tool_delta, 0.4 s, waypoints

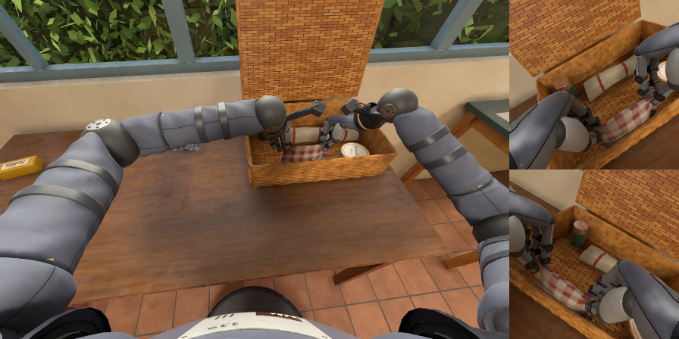R 217 436 437, -26 95 -15, -25 8 96, 0, tips 14 38 124, 21 51 126, 4 52 125, -12 46 121, -27 69 109. L 104 436 426, 29 95 -9, -3 -8 -100, 0, tips 14 -37 125, 21 -51 126, 4 -54 125, -12 -47 121, -27 -49 109. Base. Head 0 52. Camera 595, 0 79 62, 100 0 0

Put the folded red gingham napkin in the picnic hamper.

R491506525504499501500t503517494i498487495m500496498l500500500 L492494526496500498499t502489497i499509497m500502499r500500500l500500500 B500500500
